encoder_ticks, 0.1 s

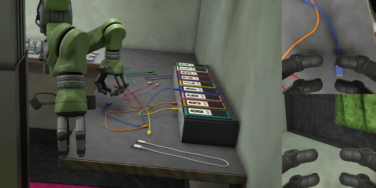R joints 80 -22 63 75 144 112 -28, 160 -661 130, 7 -40 -91, 1 91 -40, 26, tips 18 -21 130, 18 21 130, -18 21 130, -18 -21 131. L joints -46 -24 31 110 110 159 126, 274 -4 55, 1 0 -100, -86 51 -1, 15, tips 18 16 130, 18 -16 131, -18 -16 131, -18 16 131. Torso joints 745. Base. Camera 190 -1385 523, 14 94 -31, 99 -12 8
2963,1801,2767,2900,3681,3328,1733,26,18,-21,130,18,21,130,-18,21,130,-18,-21,131,1521,1772,2404,3301,3304,3852,3485,15,18,16,130,18,-16,131,-18,-16,131,-18,16,131,745,0,0,2048

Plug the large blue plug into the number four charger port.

2963,1801,2767,2900,3681,3327,1734,26,18,-21,131,18,21,130,-18,21,130,-18,-21,131,1494,1798,2299,3357,3353,3800,3623,16,18,16,131,18,-16,131,-18,-16,131,-18,16,131,745,0,0,2048
